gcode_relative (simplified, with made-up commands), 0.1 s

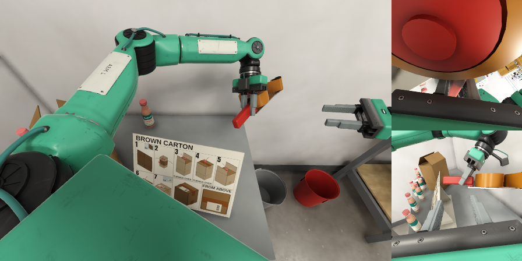R 613 -116 418, -20 96 -21, 98 20 0, 50. L 591 99 343, -59 -36 -73, -11 -85 51, 22. Base. Head 31 50. Camera 124 39 756, 55 33 -77, 51 -86 0

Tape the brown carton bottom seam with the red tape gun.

T2 G91 G1 X-0.5 Y-2.4 Z2.1 A-0.1 B0.2 C0.1 S0.0
